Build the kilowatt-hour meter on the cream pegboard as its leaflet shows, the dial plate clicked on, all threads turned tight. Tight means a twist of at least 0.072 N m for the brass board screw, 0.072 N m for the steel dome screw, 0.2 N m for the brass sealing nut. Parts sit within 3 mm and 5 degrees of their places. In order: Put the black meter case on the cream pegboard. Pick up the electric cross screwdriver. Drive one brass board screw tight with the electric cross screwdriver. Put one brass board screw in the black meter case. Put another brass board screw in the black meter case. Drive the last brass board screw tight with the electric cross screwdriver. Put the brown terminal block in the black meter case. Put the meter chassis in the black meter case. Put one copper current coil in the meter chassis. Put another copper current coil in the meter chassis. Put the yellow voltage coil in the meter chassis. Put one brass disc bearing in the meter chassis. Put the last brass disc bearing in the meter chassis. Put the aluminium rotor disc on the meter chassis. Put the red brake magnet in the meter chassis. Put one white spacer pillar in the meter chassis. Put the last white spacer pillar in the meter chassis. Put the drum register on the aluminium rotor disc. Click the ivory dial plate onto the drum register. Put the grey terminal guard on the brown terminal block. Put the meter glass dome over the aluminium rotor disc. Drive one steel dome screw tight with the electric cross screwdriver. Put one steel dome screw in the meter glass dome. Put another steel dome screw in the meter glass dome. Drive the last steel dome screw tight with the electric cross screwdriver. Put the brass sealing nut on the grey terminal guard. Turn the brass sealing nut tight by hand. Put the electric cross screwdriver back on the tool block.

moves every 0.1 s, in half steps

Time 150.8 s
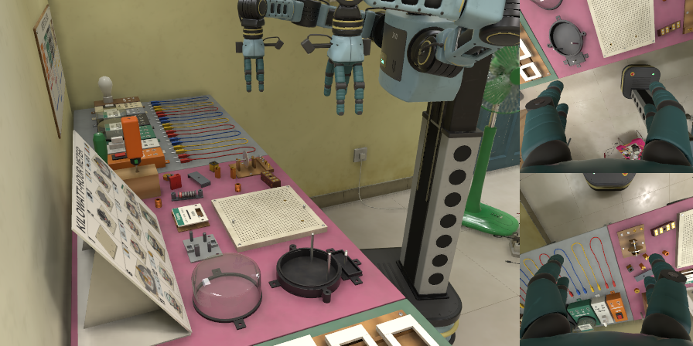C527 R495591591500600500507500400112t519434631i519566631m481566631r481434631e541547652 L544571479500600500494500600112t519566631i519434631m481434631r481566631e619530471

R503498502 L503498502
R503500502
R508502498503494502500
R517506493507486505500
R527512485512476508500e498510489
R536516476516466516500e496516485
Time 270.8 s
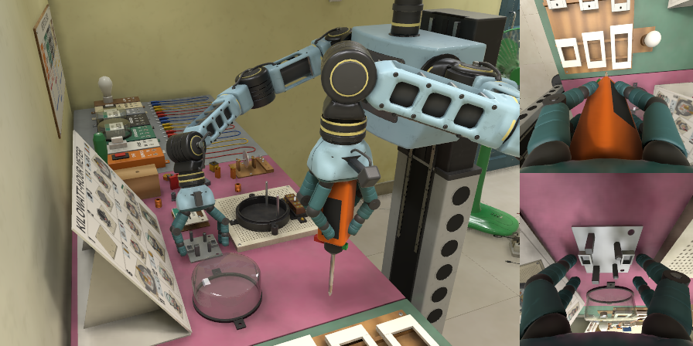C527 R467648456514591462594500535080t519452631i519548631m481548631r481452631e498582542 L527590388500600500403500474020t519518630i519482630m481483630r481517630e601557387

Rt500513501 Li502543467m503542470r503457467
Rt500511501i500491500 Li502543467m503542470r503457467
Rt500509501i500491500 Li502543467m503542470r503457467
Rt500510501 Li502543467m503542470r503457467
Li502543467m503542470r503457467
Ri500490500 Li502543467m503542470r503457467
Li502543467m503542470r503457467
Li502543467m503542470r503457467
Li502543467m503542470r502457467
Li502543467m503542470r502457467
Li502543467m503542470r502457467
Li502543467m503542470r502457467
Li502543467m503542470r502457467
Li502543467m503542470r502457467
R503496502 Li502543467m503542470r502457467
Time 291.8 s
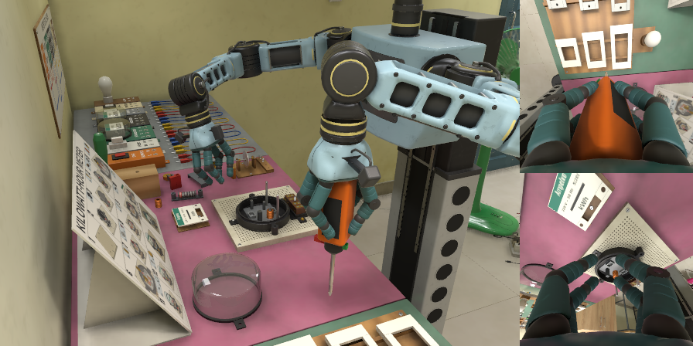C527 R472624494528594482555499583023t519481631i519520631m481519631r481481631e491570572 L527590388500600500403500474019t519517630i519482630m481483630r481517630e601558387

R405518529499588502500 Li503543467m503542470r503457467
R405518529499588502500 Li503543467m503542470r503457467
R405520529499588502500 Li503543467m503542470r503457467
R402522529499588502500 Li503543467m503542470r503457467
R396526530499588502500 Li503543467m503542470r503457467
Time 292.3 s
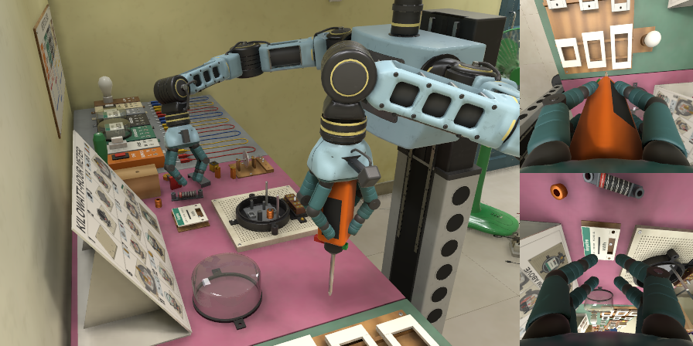C527 R453628498513594469592500538023t519481631i519520631m481519631r481481631e492571577 L527590388500600500403500474019t519517630i519482630m481483630r481517630e601558387

R392530530499586502500 Li503543467m503542470r503457467
R392534530499580502500 Li503543467m503542470r503457467
R397540529499570502500 Li503543467m503542470r503457467
R418544523499556502500 Li503543467m503542470r503457467
R444544517499540502500 Li503543467m503542470r503457467
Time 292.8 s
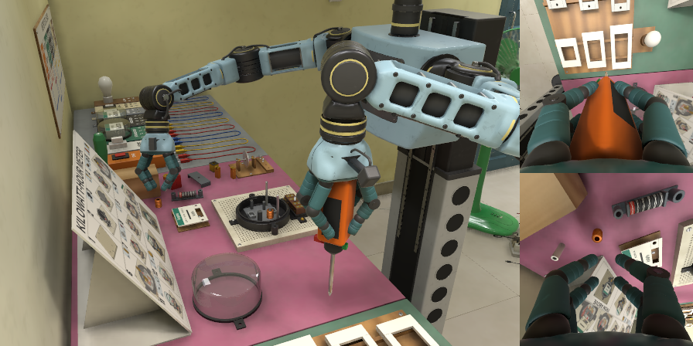C527 R433635503498594466600499491023t519481631i519520631m481519631r481481631e491574573 L527590388500600500403500474019t519517630i519482630m481483630r481517630e601558387

R469532510501524503500 Li503543467m503542470r503457467
Li503543467m503542470r503457467
Li503543467m503542470r503457467
Li503543467m503542470r503457467
Li503543467m503542470r503457467
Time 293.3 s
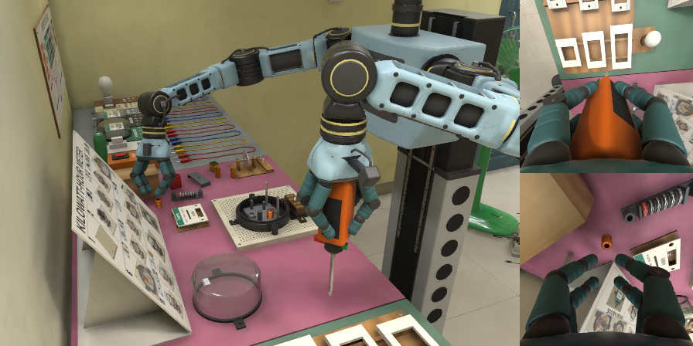C527 R430638503494594466599500483023t519481631i519520631m481519631r481481631e492575571 L527590388500600500403500474019t519517630i519482630m481483630r481517630e601558387

Li503543467m503542470r503457467
R503502502t500498500i500502500m500503500r500498500 Li503543467m503542470r503457467
R505514503 Li503543467m503542470r503457467
R504530505t500498500 Li503543467m503542470r503457467
R504540505 Li503543467m503542470r503457467
R502542504 Li503543467m503542470r503457467
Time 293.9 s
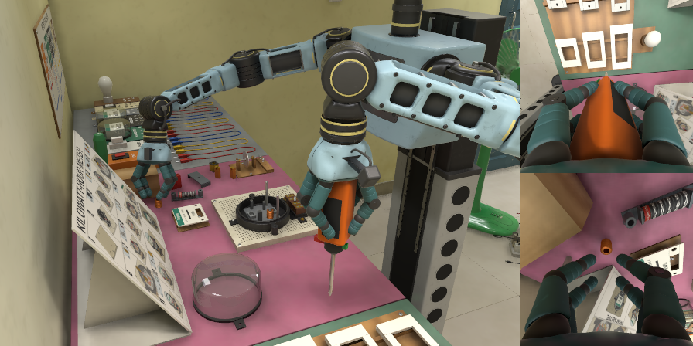C527 R430642504494594466599500483026t519479631i519522631m481522631r481479631e492577571 L527590388500600500403500474019t519517630i519482630m481483630r481517630e601558387

R503534502 Li503543467m503542470r503457467
R503524502 Li503543467m503542470r503457467
R503512502 Li503543467m503542470r503457467
Li503543467m503542470r503457467
Li503543467m503542470r503457467
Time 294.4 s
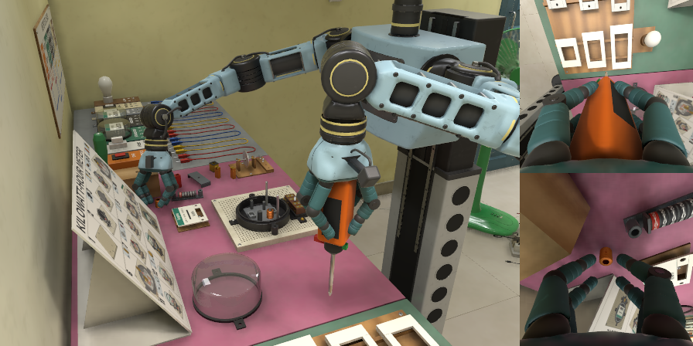C527 R430647504494594466599500483027t519479631i519522631m481522631r481479631e492579569 L527590388500600500403500474019t519517630i519482630m481483630r481517630e601558387

Li503543467m503542470r503457467
Li503543467m503542470r503457467
Li503543467m503542470r503457467
Li503543467m503542470r503457467
Li503543467m503542470r503457467
R502498504 Li503543467m503542470r503457467
Li503543467m503542470r503457467
Li503543467m503542470r503457467
Li503543467m503542470r503457467
Li503543467m503542470r503457467
Li503543467m503542470r503457467
Li503543467m503542470r503457467
Rt500502500i500498500r500501500 Li503543467m503542470r503457467
Rt500505500i500494500m500491500r500505500 Li503543467m503542470r503457467
R502500501t500505500 Li503543467m503542470r503457467
Rt500505500i500494500m500496500r500505500 Li503543467m503542470r503457467
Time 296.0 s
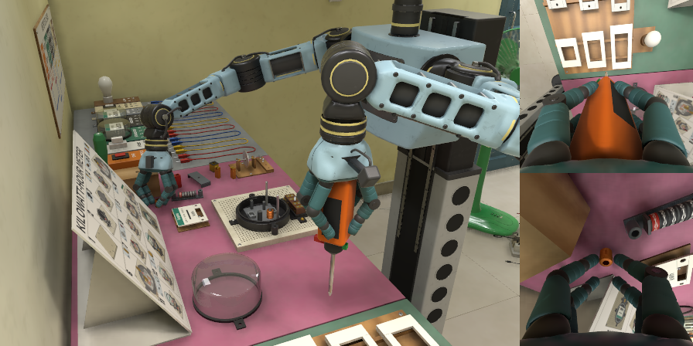C527 R430647504494594466599500483017t519483631i519517631m481515631r481483631e492579570 L527590388500600500403500474019t519517630i519482630m481483630r481517630e601558387

Rt500505500i500495500m500496500r500505500 Li503543467m503542470r503457467
Rt500502499i500497498r500502499 Li503543467m503542470r503457467
Rt500504498i500492497m500492498r500506498 Li503543467m503542470r503457467
Rt500507497i500488495m500489496r500510496 Li503543467m503542470r503457467
Li503543467m503542470r503457467
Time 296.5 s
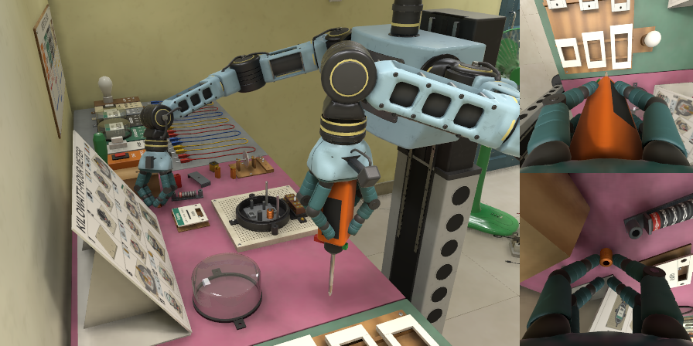C527 R430647504494594466599500483012t519486631i519514631m481509629r481489629e492579569 L527590388500600500403500474019t519517630i519482630m481483630r481517630e601558387

R502496504t500508497i500488496 Li503543467m503542470r503457467
R502492504 Li503543467m503542470r503457467
R502476504500496500500 Li503543467m503542470r503457467
R505458503500492500500t500507498 Li503543467m503542470r503457467
R517442500500474500500 Li503543467m503542470r503457467
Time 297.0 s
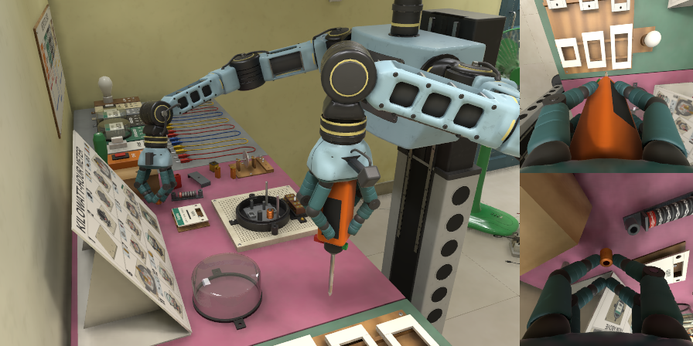C527 R430644504495594466599500486012t519486631i519514631m481506628r481492628e492578570 L527590388500600500403500474019t519517630i519482630m481483630r481517630e601558387

R537438499500452500500 Li503543467m503542470r503457467
R554442496500430500500 Li503543467m503542470r503457467
R564450496500416500500e496478502 Li503543467m503542470r503457467
R567460495498408499500 Li503543467m503542470r503457467
R568466493498404499500 Li503543467m503542470r503457467
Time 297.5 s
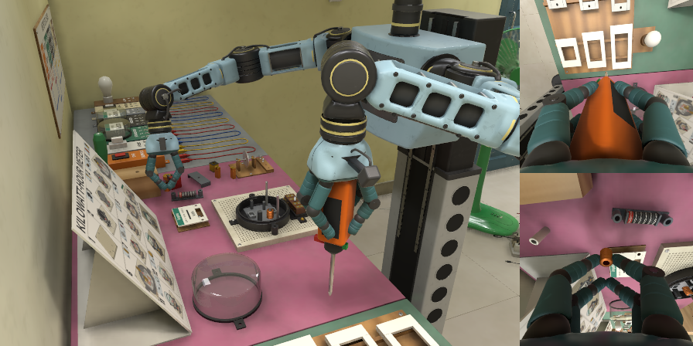C527 R441634503510594468594501533012t519486631i519514631m481506628r481492628e491574573 L527590388500600500403500474019t519517630i519482630m481483630r481517630e601558387

R567472495498404499500 Li503543467m503542470r503457467
R564474496500402500500 Lt498473486i503543467m503542471r503457468
R561478496501402498500 Li503543467m503542471r503457468
R559478495501402498500 Li503543467m503542470r503457467
R558480494501404498500 Li503543467m503542470r503457467
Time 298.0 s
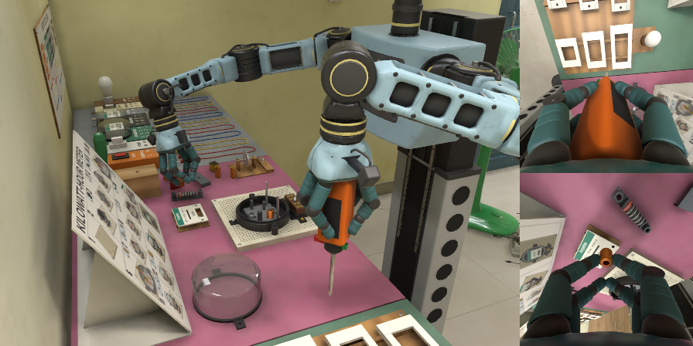C527 R453629502528594481555501583012t519486631i519514631m481506628r481492628e491572568 L527590388500600500403500474019t519518630i519482630m481483630r481517630e601558387

R558480494501404498500 Li503543467m503542470r503457467
R558482494500404500500 Li503543467m503542470r503457467
R555482494500404500500 Li503543467m503542470r503457467
R555482494500406500500 Li503543467m503542470r503457467
R557482495501406498500 Li503543467m503542470r503457467
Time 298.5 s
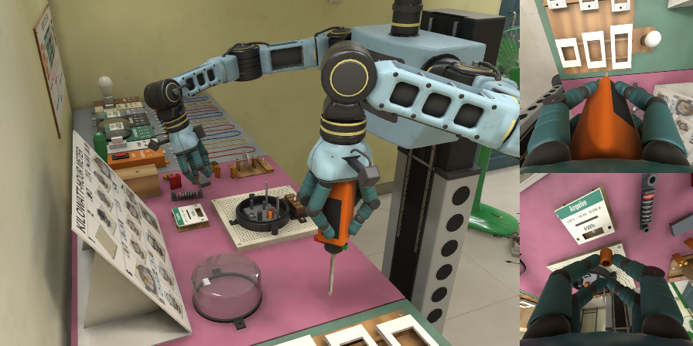C527 R463626501533594501494501600012t519486631i519514631m481506628r481492628e491570562 L527590388500600500403500474019t519518630i519482630m481483630r481517630e601557387

R557482495501406498500 Li503543467m503542470r503457467
R557482495501404498500 Li503543467m503542470r503457467
R557480495501404498500 Li503543467m503542470r503457467
R559482495500406500500e499478480 Li503543467m503542470r503457467
R561482496500406500500e498464482 Li503543467m503542470r503457467
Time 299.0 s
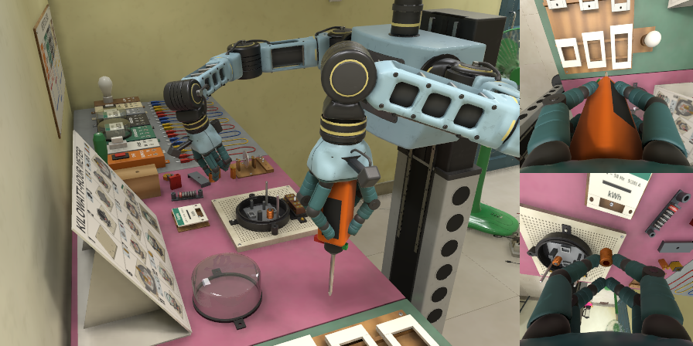C527 R474623499526594522436500577012t519486631i519514631m481506628r481492628e491567558 L527590388500600500403500474019t519518630i519482630m481483630r481517630e601558387

R562482494500406500500e500458486 Li503543467m503542470r503457467
R564482496501406498500e501452484 Li503543467m503542470r503457467e497496501
R567482495501406498500e503456485 Li503543467m503542470r503457467
R571484496501406498500 Li503543467m503542470r503457467
R576484496501406498500 Li503543467m503542470r503457467
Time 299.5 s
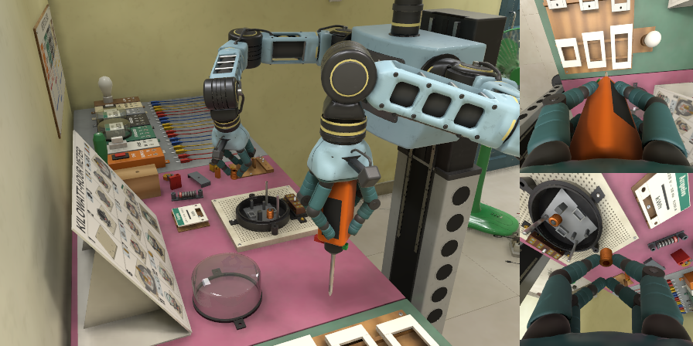C527 R485620498509594532404499529012t519486631i519514631m481506628r481492628e491559556 L527590388500600500403500474019t519518630i519482630m481483630r481517630e601557387

R581488495501406498500e505462489 Li503543467m503542470r503457467
R588496496500406500500e506464485 Li503543467m503542470r503457467
R577524498501420498500e504484483 Li503543467m503542470r503457467
R556560500501442498500e503512478 Li503543467m503542470r503457467
R530584502501466498500 Li503543467m503542470r503457467
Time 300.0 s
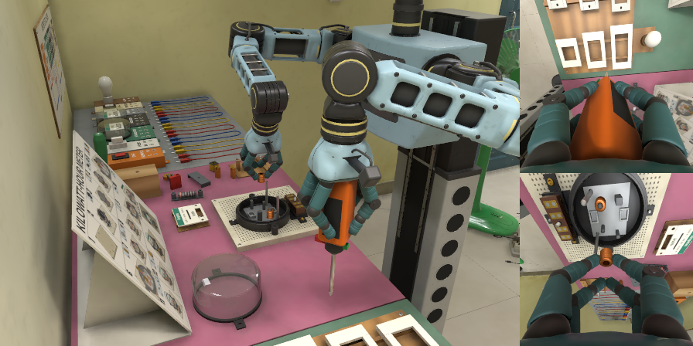C527 R500623497489594533405500469012t519486631i519514631m481506628r481492628e492554553 L528590388500600500403500474019t519518630i519482630m481483630r481517630e601557387

R513586502 Li503543467m503542470r503457467
R506564502498494499500 Li503543467m503542470r503457467
R503538502 Li503543467m503542470r503457467
Li503543467m503542470r503457467
Li503543467m503542470r503457467
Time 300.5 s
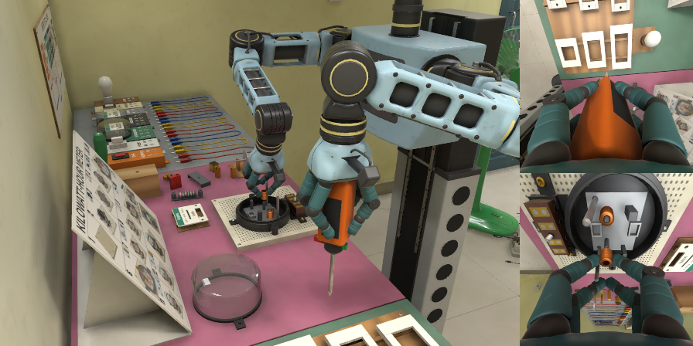C527 R501634497488594532406500465012t519486631i519514631m481506628r481492628e492560551 L527590388500600500403500474019t519518630i519482630m481483630r481517630e601558387

Li503543467m503542470r503457467
Li503543467m503542470r503457467
Li503543467m503542470r503457467
Li503543467m503542470r503457467
Li503543467m503542470r503457467
R501502503496500499500 Li503543467m503542470r503457467
R501506503 Li503543467m503542470r503457467
R501508503496500499500 Li503543467m503542470r503457467
R501508503 Li503543467m503542470r503457467
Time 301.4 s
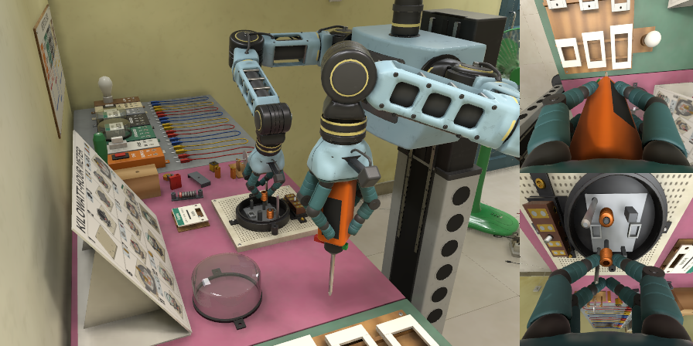C527 R501635497488594531406500465012t519486631i519514631m481506628r481492628e492560552 L527590388500600500403500474019t519518630i519482630m481483630r481517630e601558387

R501506503 Li503543467m503542470r503457467
R501506503 Li503543467m503542470r503457467
R501508503 Li503543467m503542470r503457467
R501510503 Li503543467m503542470r503457467
R502510504 Li503543467m503542470r503457467
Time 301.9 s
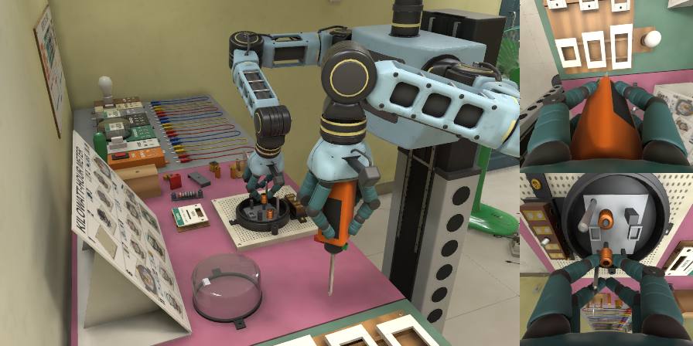C527 R500636497489595530406500465012t519486631i519514631m481506628r481492628e492561552 L527590388500600500403500474019t519518630i519482630m481483630r481517630e601558387

R502510504 Li503543467m503542470r503457467
R503512502 Li503543467m503542470r503457467
R502512501 Li503543467m503542470r503457467
R502512501 Li503543467m503542470r503457467
R501512503 Li503543467m503542470r503457467
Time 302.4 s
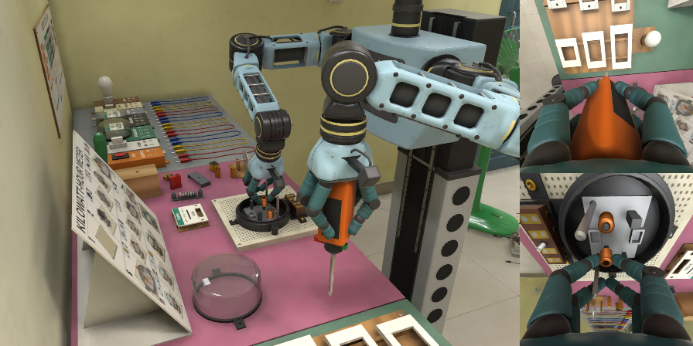C527 R500639497489595530406500465012t519486631i519514631m481506628r481492628e492562552 L527590388500600500403500474019t519518630i519482630m481483630r481517630e601558387

R501512503 Li503543467m503542470r503457467
R501512503 Li503543467m503542470r503457467
R501510503 Li503543467m503542470r503457467
R503508502 Li503543467m503542470r503457467
Li503543467m503542470r503457467
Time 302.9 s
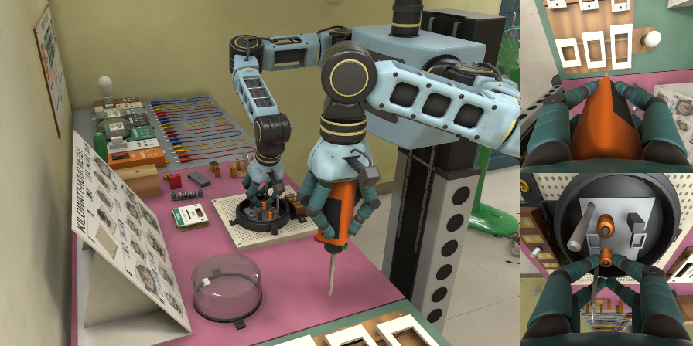C527 R500641497489595530406500465012t519486631i519514631m481506628r481492628e492564551 L527590388500600500403500474019t519518630i519482630m481483630r481517630e601558387

Li503543467m503542470r503457467
Li503543467m503542470r503457467
R501500503 Li503543467m503542470r503457467
Li503543467m503542470r503457467
Li503543467m503542470r503457467
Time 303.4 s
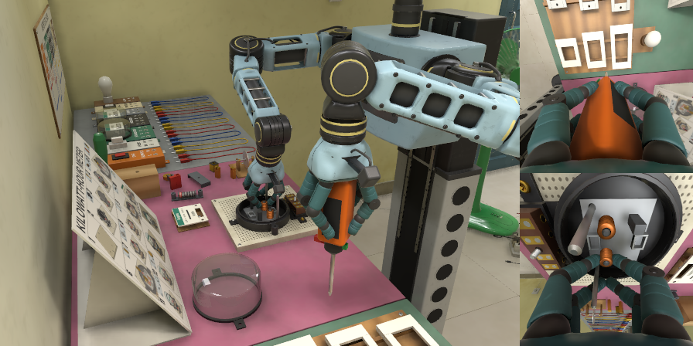C527 R501642497489595530406500465012t519486631i519514631m481506628r481492628e492564551 L527590388500600500403500474019t519518630i519482630m481483630r481517630e601558387

Li503543467m503542470r503457467
Li503543467m503542470r503457467
Rt500503499i500495498m500498499r500502499 Li503543467m503542470r503457467
Rt500499500i500501500m500501500r500499500 Li503543467m503542470r503457467
Rt500498500i500503500m500503500r500497500 Li503543467m503542470r503457467
Rt500496500i500504500m500505500r500495500 Li503543467m503542470r503457467
Rt500496500 Li503543467m503542470r503457467
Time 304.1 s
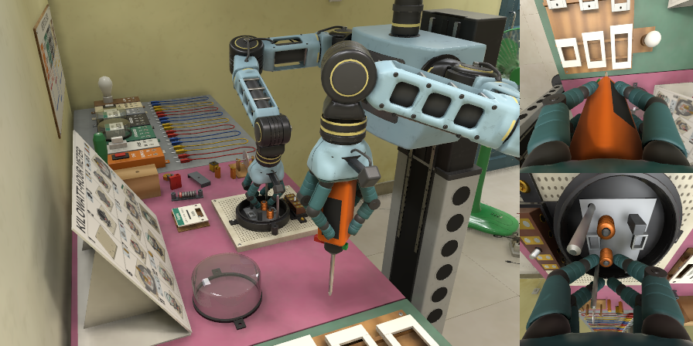C527 R500642497489595530406500465018t519483631i519517631m481509628r481489628e492564551 L527590388500600500403500474019t519518630i519482630m481483630r481517630e601558387

Rt500498500m500506501r500496501 Li503543467m503542470r503457467
Rt500499500m500507502r500495502 Li503543467m503542470r503457467
Ri500501500m500507502r500495502 Li503543467m503542470r503457467
Rr500495502 Li503543467m503542470r503457467
Rr500494502 Li503543467m503542470r503457467
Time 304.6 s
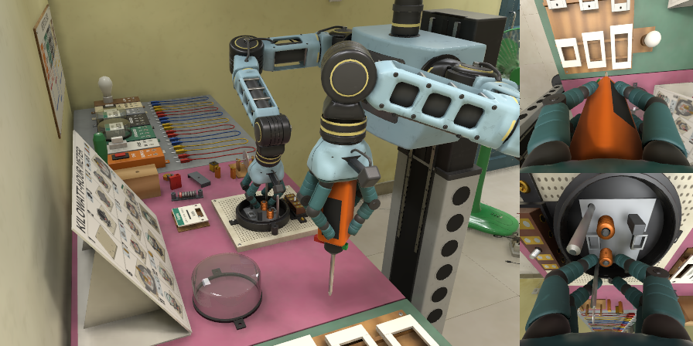C527 R500642497489595530406500465022t519481631i519519631m481517630r481486629e492564551 L527590388500600500403500474019t519518630i519482630m481483630r481517630e601558387

Rr500494502 Li503543467m503542470r503457467
Rr500493502 Li503543467m503542470r503457467
R502486504r500493502 Li503543467m503542470r503457467
R502462504r500492502 Li503543467m503542470r503457467
R502424504r500495502 Li503543467m503542470r503457467
R501388503r500501500 Li503543467m503542470r503457467
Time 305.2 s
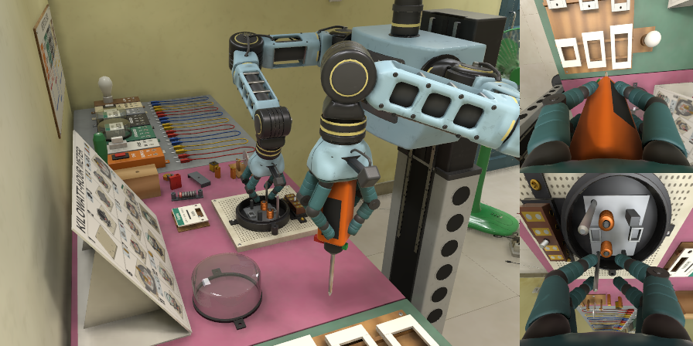C527 R501637497488595530406500465022t519481631i519519631m481518630r481479631e492561552 L527590388500600500403500474019t519518630i519482630m481483630r481517630e601558387

R486384527494510498500m500501501 Li503543467m503542470r503457467
R462404566488526496500 Li503543467m503542470r503457467
R434442605479546495500 Li503543467m503542470r503457467
R418478633472564495500m500501500 Li503543467m503542470r503457467
R412504644466574496500 Li503543467m503542470r503457467
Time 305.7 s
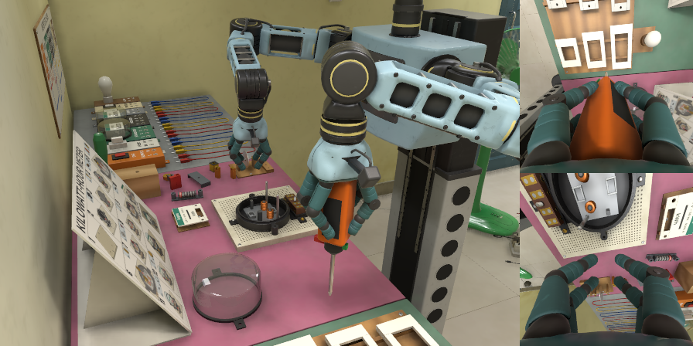C527 R491621511497598520401499488022t519481631i519519631m481519631r481481631e491555572 L527590388500600500403500474019t519518630i519482630m481483630r481517630e601558387

R415520643464582499500 Li503543467m503542470r503457467
R418526640463584504500 Li503543467m503542470r503457467
R420528637463584508500 Li503543467m503542470r503457467
R421532638464584514500e597524645 Li503543467m503542470r503457468
R419536641466584518500e603520625 Li503543467m503542470r503457468
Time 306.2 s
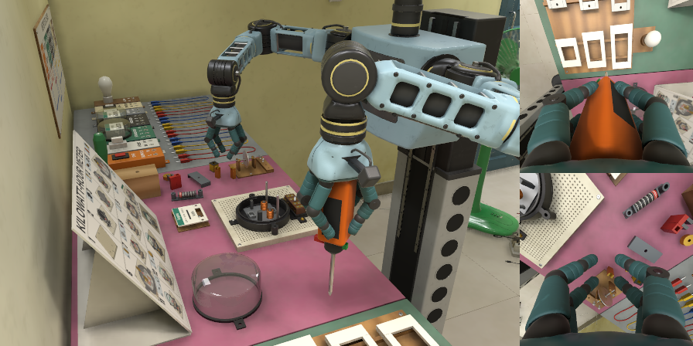C527 R476626535499600497407500538022t519481631i519519631m481519631r481481631e504560607 L527590388500600500403500474019t519518630i519482630m481483630r481517630e601558387

R423540636470576518500 Li503543467m503542470r503457467
R427546627476566520500 Li503543467m503542470r503457467
R441548603483552517500 Li503543467m503542470r503457467
R458550575488538514500 Li503543467m503542470r503457468
R474540548493524510500 Li503543467m503542470r503457468
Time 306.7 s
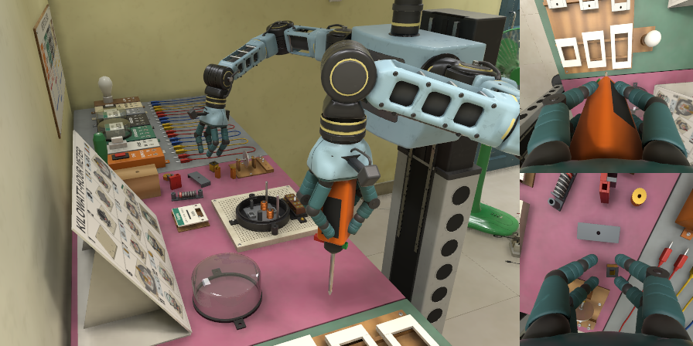C527 R461635558483597484433501575022t519481631i519519631m481519631r481481631e519563622 L527590388500600500403500474019t519518630i519482630m481483630r481517630e601557387

R488526524 Li503543467m503542470r503457467
Li503543467m503542470r503457467
Li503543467m503542470r503457467
Li503543467m503542470r503457468
Li503543467m503542470r503457468
Li503543467m503542470r503457468
Li503543467m503542470r503457467
Li503543467m503542470r503457467
R500500500 Li503543467m503542470r503457468
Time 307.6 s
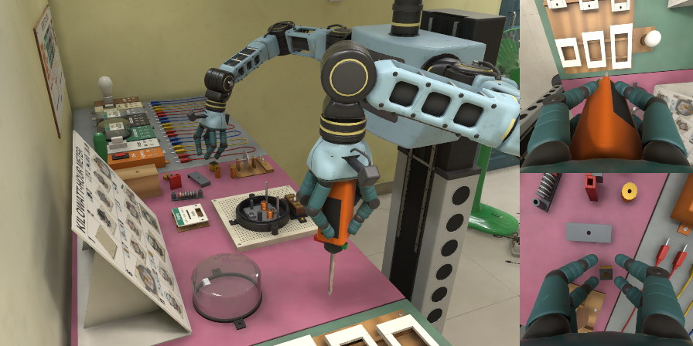C527 R460638560481597484436500577022t519481631i519519631m481519631r481481631e521564623 L527590388500600500403500474019t519518630i519482630m481483630r481517630e601557387

Li503543467m503542470r503457468
Li503543467m503542470r503457468
Li503543467m503542470r503457467
Li503543467m503542470r503457467
Li503543467m503542470r503457468
Li503543467m503542470r503457468
R503502499t500495500i500505500m500504500r500495500 Li503543467m503542470r503457468
R503514499500498500500 Li503543467m503542470r503457467
R503530499i500504500m500504500r500496500 Li503543467m503542470r503457467
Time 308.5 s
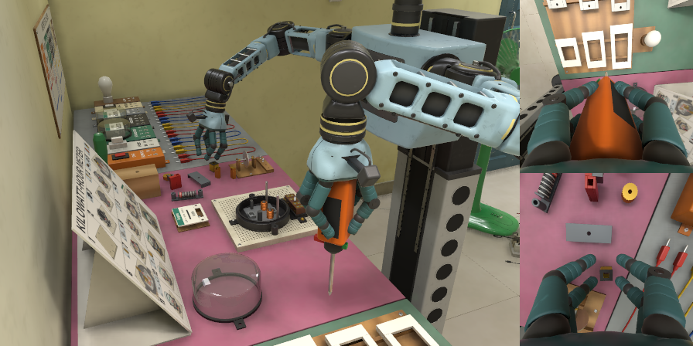C527 R460638559481597484436500577028t519477631i519522631m481522631r481478631e520564623 L527590388500600500403500474019t519518630i519482630m481483630r481517630e601557387

R503540499 Li503543467m503542470r503457468
R503542499 Li503543467m503542470r503457468
R503534502 Li503543467m503542470r503457468
R503524502 Li503543467m503542470r503457468
R503514502 Li503543467m503542470r503457468
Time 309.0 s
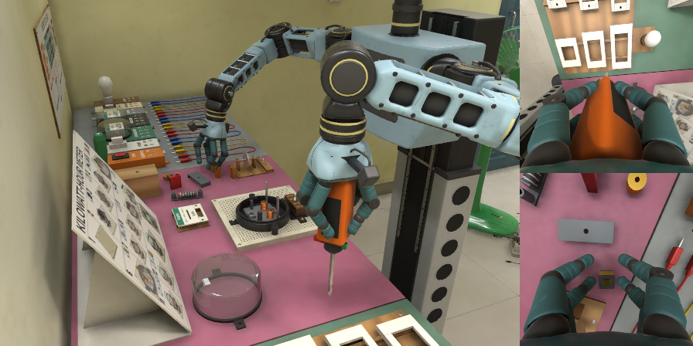C527 R460645559481597484435500576032t519476631i519524631m481524631r481476631e519566622 L527590388500600500403500474019t519518630i519482630m481483630r481517630e601557387

Li503543467m503542470r503457468
Li503543467m503542470r503457468
Li503543467m503542470r503457468
Li503543467m503542470r503457468
Li503543467m503542470r503457468
Rt500505500i500494500m500495500r500505500 Li503543467m503542470r503457468
Li503543467m503542470r503457468
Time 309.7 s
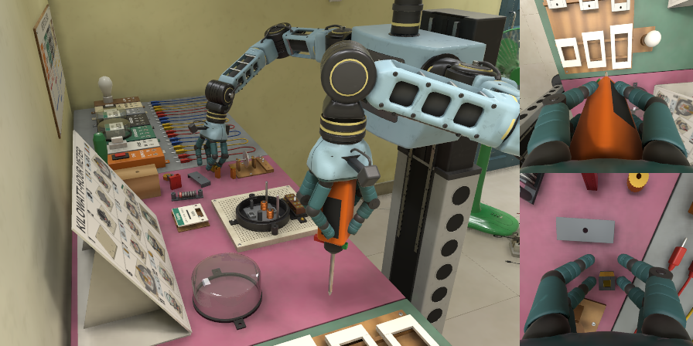C527 R460646559481597484435500576027t519478631i519522631m481522631r481478631e518566622 L527590388500600500403500474019t519518630i519482630m481483630r481517630e601557387

R501500503t500505500m500495500r500505500 Li503543467m503542470r503457468
Rt500505500i500494500m500495500r500505500 Li503543467m503542470r503457468
Rt500501500i500498500m500498500r500502500 Li503543467m503542470r503457468
Rt500503499i500493498m500493498r500506498 Li503543467m503542470r503457468
Rt500506498i500490496m500489496r500511496 Li503543467m503542470r503457468
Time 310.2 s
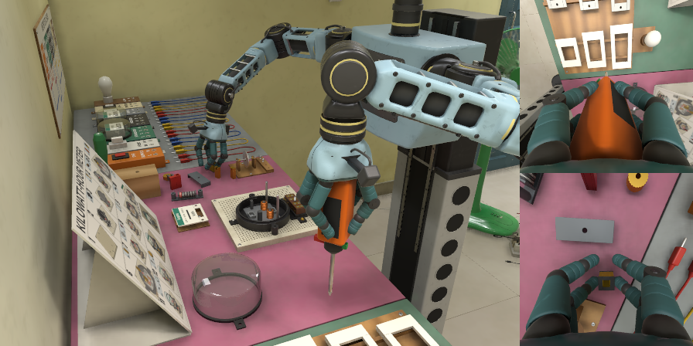C527 R460647559481597484435500576014t519484631i519514631m481518631r481482631e518566622 L527590388500600500403500474019t519518630i519482630m481483630r481517630e601557387

Rt500506498i500490496m500489496r500512496 Li503543467m503542470r503457468
R502498501r500511496 Li503543467m503542470r503457468
R502494501 Li503543467m503542470r503457468
R502486501 Li503543467m503542470r503457468
R503464499 Li503543467m503542470r503457468
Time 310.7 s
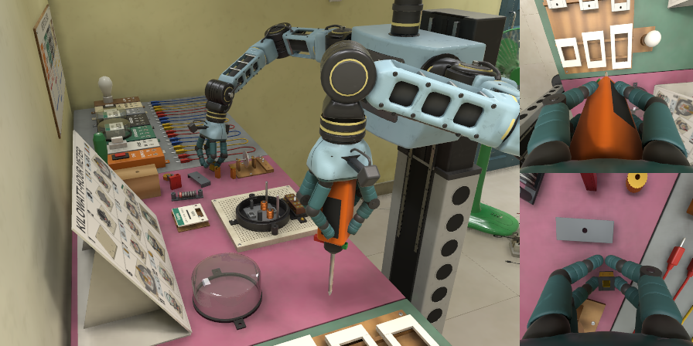C527 R460646559481597484435500576001t519489629i519506627m481517631r481483631e519566622 L527590388500600500403500474019t519518630i519482630m481483630r481517630e601557387

R506442492500502500500 Li503543467m503542470r503457468
R517418465500504500500 Li503543467m503542470r503457468
R531410434500508500500 Li503543467m503542470r503457468
R545418397500512500500e456482469 Li503543467m503542470r503457468
R557436369500516500500e434482447 Li503543467m503542470r503457468
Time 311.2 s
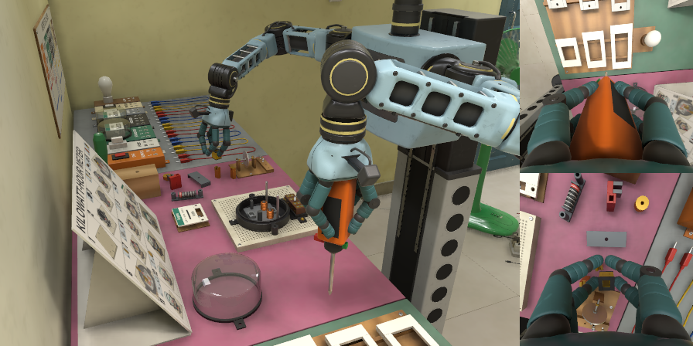C527 R464631549480597485439500579001t519489629i519506627m481517631r481483631e518564621 L527590388500600500403500474019t519518630i519482630m481483630r481517630e601557387

R564456352500518500500e417480423 Li503543467m503542470r503457468
R569470344500520500500 Li503543467m503542470r503457468
R571480342498520499500 Li503543467m503542470r503457468
R573486342498522499500 Li503543467m503542470r503457468
R573488342498522499500 Li503543467m503542470r503457468
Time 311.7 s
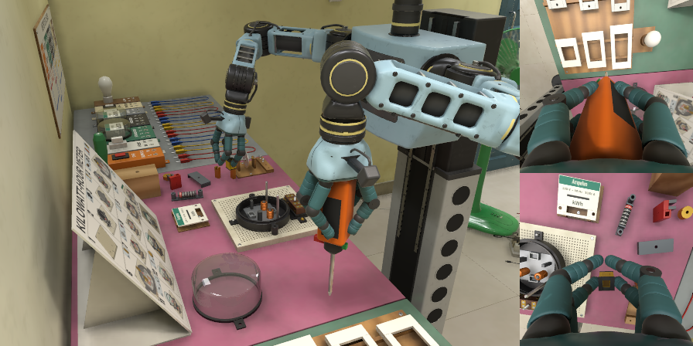C527 R476626522478597488449499586001t519489629i519506627m481517631r481483631e501561603 L527590388500600500403500474019t519518630i519482630m481483630r481517630e601557387

R573492342498520499500e431494340 Li503543467m503542470r503457468
R572494340497520501500 Li503543467m503542470r503457468
R571500342497518501500 Li503543467m503542470r503457468
R567506354497516501500 Li503543467m503542470r503457468
R559516373497512501500 Li503543467m503542470r503457468
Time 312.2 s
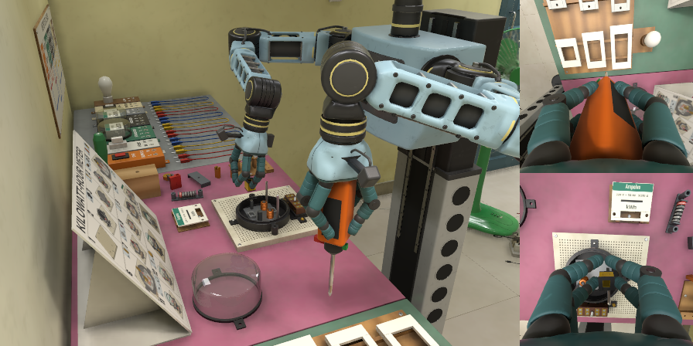C527 R491626488477597491462499592001t519489629i519506627m481517631r481483631e490560571 L527590387500600500403500474019t519518630i519482630m481483630r481517630e601558387

R544530409497508501500 Li503543467m503542470r503457468
R527540443 Li503543467m503542470r503457468
R514534473 Li503543467m503542470r503457468
Li503543467m503542470r503457468
Li503543467m503542470r503457468
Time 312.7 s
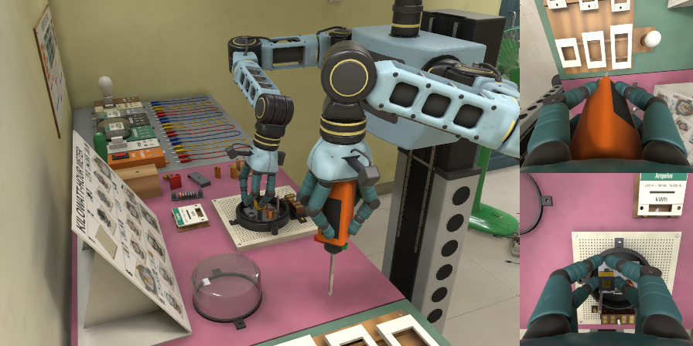C527 R495632478477597491464500593001t519489629i519506627m481517631r481483631e491564556 L527590388500600500403500474019t519518630i519482630m481483630r481517630e601558387

Li503543467m503542470r503457468
Li503543467m503542470r503457468
Li503543467m503542470r503457468
Li503543468m503542470r503457468
Li503543468m503542470r503457468
R501498506 Li503543467m503542470r503457468
Li503543467m503542470r503457468
R501498506 Li503543467m503542470r503457468
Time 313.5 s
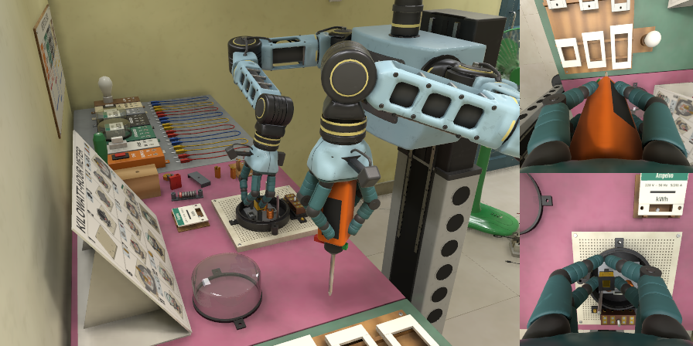C527 R495632478477597491464500593001t519489629i519506627m481517631r481483631e491564557 L527590388500600500403500474019t519518630i519482630m481483630r481517630e601558387

Li503543468m503542470r503457468
Li503543468m503542470r503457468
Li503543467m503542470r503457468
Li503543467m503542470r503457468
Li503543468m503542470r503457468
R501500503502502501500 Li503543468m503542470r503457468
R502502501503504502500 Li503543468m503542470r503457468
R502504501 Li503543467m503542470r503457468
R502506501 Li503543467m503542470r503457468
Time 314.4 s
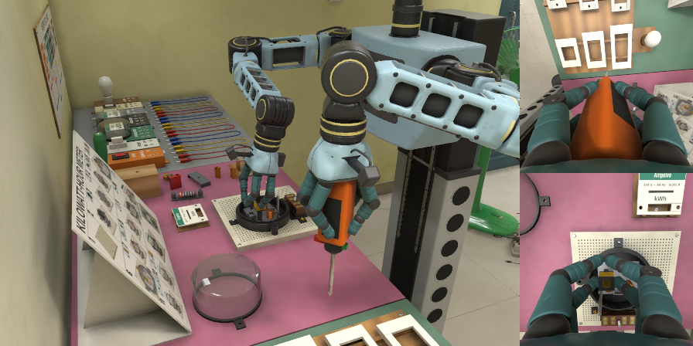C527 R495632478476597492465499594001t519489629i519506627m481517631r481483631e491564556 L527590388500600500403500474019t519518630i519482630m481483630r481517630e601558387

R501506503 Li503543468m503542470r503457468
R502506504 Li503543468m503542470r503457468
R502506504 Li503543468m503542470r503457468
R503508502 Li503543468m503542470r503457468
R502510501 Li503543468m503542470r503457468
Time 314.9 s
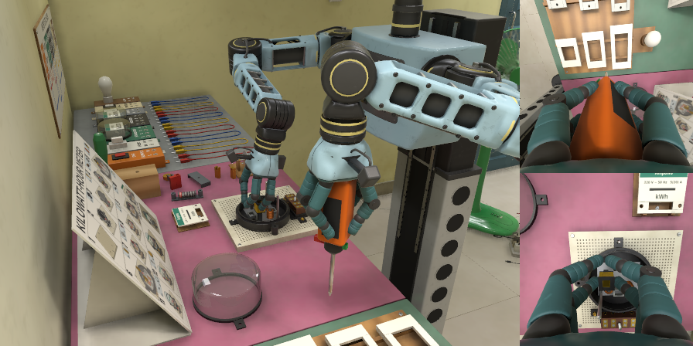C527 R495634478476597493466498594001t519489629i519506627m481517631r481483631e491565555 L527590388500600500403500474019t519518630i519482630m481483630r481517630e601558387

R502512501 Li503543468m503542470r503457468
R501512503 Li503543468m503542470r503457468
R502512504 Li503543468m503542470r503457468
R502512504 Li503543468m503542470r503457468
R502512504 Li503543468m503542470r503457468
